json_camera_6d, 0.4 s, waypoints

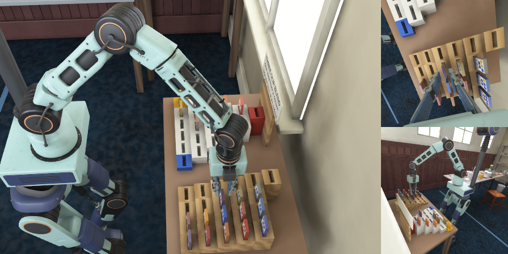R 99 186 1162, 0 63 78, 100 -5 4, 26. Base. Camera 1153, 0 -63 -78
{"arm": {"position": [0.099, 0.186, 1.162], "rotation": [-0.063, -0.778, 0.625, 0.998, -0.047, 0.042], "gripper": 0.026}, "base": [0.000, 0.000, 0.000]}

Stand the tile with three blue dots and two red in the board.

{"arm": {"position": [0.098, 0.211, 1.194], "rotation": [-0.064, -0.771, 0.633, 0.998, -0.047, 0.043], "gripper": 0.026}, "base": [0.000, 0.000, 0.000]}
